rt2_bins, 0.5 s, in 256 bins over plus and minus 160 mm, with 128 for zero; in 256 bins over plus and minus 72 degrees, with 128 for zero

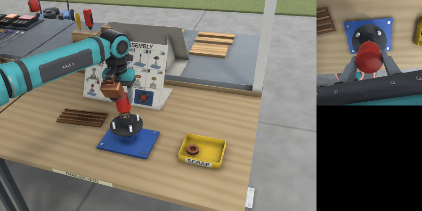R 604 -211 215, 0 0 -100, 20 -98 0, 55. Base. Camera -200 -740 863, 73 35 -59, 39 -92 -6

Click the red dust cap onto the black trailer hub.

0 128 128 101 128 128 128 150 128 128 128
